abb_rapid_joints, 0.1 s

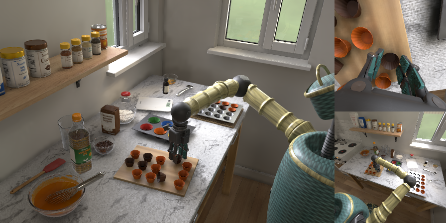R joints 105 22 90 107 105 92 -76, 620 98 47, 0 0 -100, -31 -95 0, 44. Torso joints 436. Base. Camera 18 1096 913, 49 -73 -48, -82 -57 4
MoveAbsJ [105.3,21.5,90.5,107.1,105.3,91.5,-76.3], vmax, fine, tool0;
g_MoveTo 44.3;
Set_torso [435.6];
Set_base [0.0,0.0,0.0];

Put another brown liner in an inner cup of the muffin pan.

g_MoveTo 34.3;
Set_base [0.1,0.0,0.0];
